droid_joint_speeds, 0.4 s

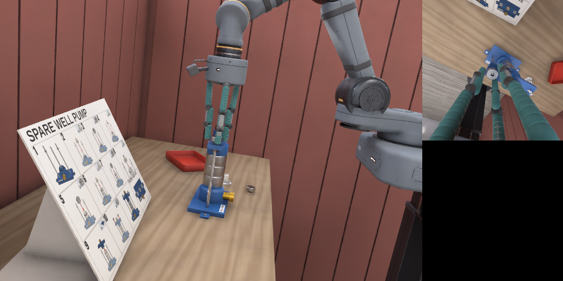R joints -21 12 22 103 -18 64 99, 550 118 213, 0 0 -100, 96 -29 0, 36. Torso joints 801. Base. Camera 461 1018 410, 11 -97 -23, -98 -14 13

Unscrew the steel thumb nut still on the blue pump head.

[0.06, -0.09, 0.00, -0.01, 0.00, 0.02, -0.32, 0.83, 0.000, 0.000, 0.000, 0.000]
